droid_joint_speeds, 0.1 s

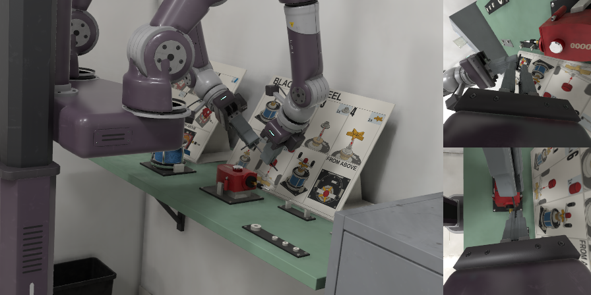R joints 12 29 31 106 71 40 1, 409 -128 122, 11 60 -80, 97 10 21, 2. L joints -16 12 63 88 108 48 -115, 398 -75 149, 19 -80 -57, 57 56 -59, 14. Torso joints 703. Base. Camera -616 -1271 511, 59 77 -24, 80 -59 8

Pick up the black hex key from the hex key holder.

[0.00, 0.00, 0.00, 0.00, 0.00, 0.00, 0.01, 1.00, -0.06, 0.09, 0.00, -0.10, 0.05, -0.02, 0.01, 0.85, 0.000, 0.000, 0.000, 0.00]
